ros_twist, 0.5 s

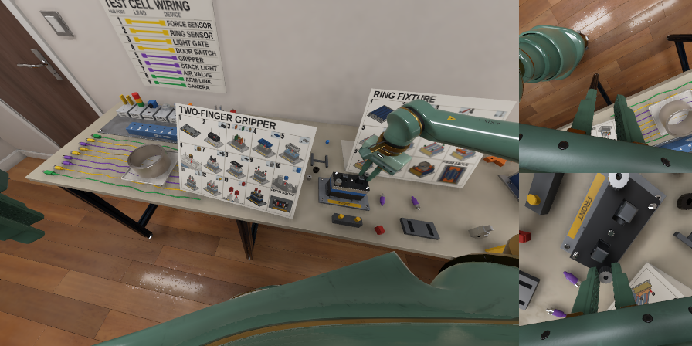R 366 -442 99, 0 -1 -100, 94 34 0, 18. L 304 295 296, 0 0 -100, 91 40 0, 25. Base. Camera 126 -19 552, 59 -15 -80, -25 -97 0

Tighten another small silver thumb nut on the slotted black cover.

right_twist: {linear: {x: 0.001, y: -0.001, z: 0.000}, angular: {x: 0.00, y: -0.01, z: -0.75}}
right_gripper: {position: 0.011}
left_twist: {linear: {x: 0.000, y: 0.000, z: 0.000}, angular: {x: 0.00, y: 0.00, z: 0.00}}
left_gripper: {position: 0.025}
cmd_vel: {linear: {x: 0.000, y: 0.000}, angular: {z: 0.000}}
